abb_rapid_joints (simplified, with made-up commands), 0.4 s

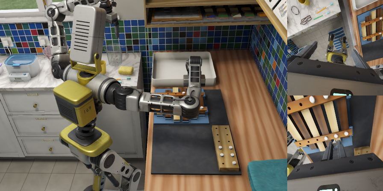R joints 83 70 -72 101 -90 102 -4, 422 -371 140, 0 0 -100, 57 -82 0, 15. L joints 156 26 -111 88 147 -105 58, 322 111 427, 0 0 -100, 0 -100 0, 110. Torso joints 404. Base. Camera -727 -1005 1132, 61 52 -60, 62 -78 -6
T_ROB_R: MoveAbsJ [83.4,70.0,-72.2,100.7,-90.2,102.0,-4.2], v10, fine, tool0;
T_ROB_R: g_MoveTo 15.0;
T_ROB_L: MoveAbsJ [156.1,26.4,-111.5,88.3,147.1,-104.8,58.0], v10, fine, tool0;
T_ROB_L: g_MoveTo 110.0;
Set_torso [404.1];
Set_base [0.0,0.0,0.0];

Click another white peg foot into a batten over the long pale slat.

T_ROB_R: MoveAbsJ [85.2,54.1,-74.7,97.5,-91.3,101.8,8.4], v300, fine, tool0;
T_ROB_R: g_MoveTo 0.1;
T_ROB_L: MoveAbsJ [156.1,26.5,-111.5,88.5,147.1,-104.6,58.0], v10, fine, tool0;
Set_torso [405.1];
Set_base [-0.1,0.0,0.0];
